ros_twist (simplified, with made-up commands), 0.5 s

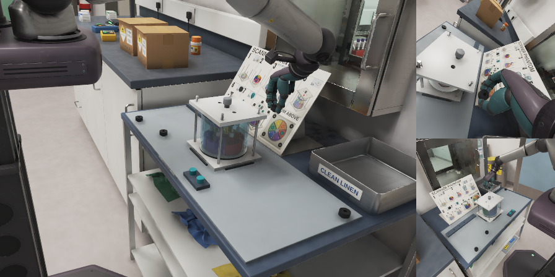R 626 -55 971, 0 5 -100, 15 99 5, 20, tips 15 29 124, 24 64 125, 7 64 125, -10 42 57, -22 42 52. Base. Camera 48 -814 1317, 39 81 -44, 91 -41 6

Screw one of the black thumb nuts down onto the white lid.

twist: {linear: {x: -0.220, y: 0.024, z: 0.048}, angular: {x: 0.01, y: 0.00, z: 0.55}}
gripper: {position: 0.005}
thumb: {thumb_x: 0.000, thumb_y: 0.000, thumb_z: 0.000}
index: {index_x: 0.000, index_y: 0.000, index_z: 0.000}
middle: {middle_x: 0.000, middle_y: 0.000, middle_z: 0.000}
ring: {ring_x: 0.000, ring_y: 0.000, ring_z: 0.000}
little: {little_x: 0.000, little_y: 0.000, little_z: 0.000}
cmd_vel: {linear: {x: 0.000, y: 0.000}, angular: {z: 0.000}}
